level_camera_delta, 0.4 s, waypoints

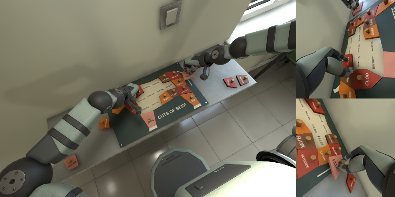R 169 577 410, 1 100 1, -73 0 68, 3, tips 13 27 105, 14 49 106, 5 37 60, -9 34 54. L -94 581 275, 1 100 0, -34 0 -94, 13, tips 13 -21 105, 12 -58 106, 5 -36 62, -8 -34 55. Base. Camera 649, -6 91 42, 100 6 0

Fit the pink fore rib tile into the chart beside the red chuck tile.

R421502469500499500497t500503499i500497500m500500501r500500500 L429500430500503500501t500500500i500500500m500500500r500500500 B500500500
